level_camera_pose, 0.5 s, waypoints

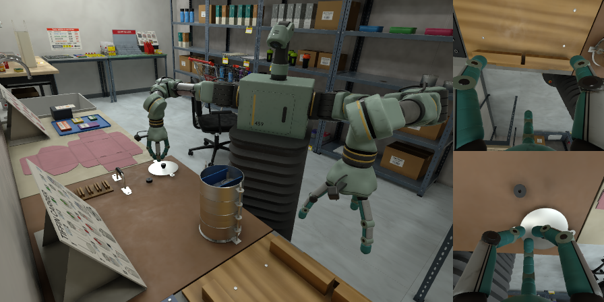R -281 553 1060, -1 100 -2, -23 2 97, 14, tips 0 -15 147, 13 7 146, -13 8 146. L 268 389 471, 0 100 0, -97 0 26, 142, tips 0 81 147, 70 -40 146, -70 -41 146. Base. Camera 1499, 2 43 90, 100 -4 0
R430638515499600498477502597014t500500500i500500500m500500500 L567597368500600500403500526142t500500500i500500500m500500500 B500500500

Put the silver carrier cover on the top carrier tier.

R431644530500600500483500599014
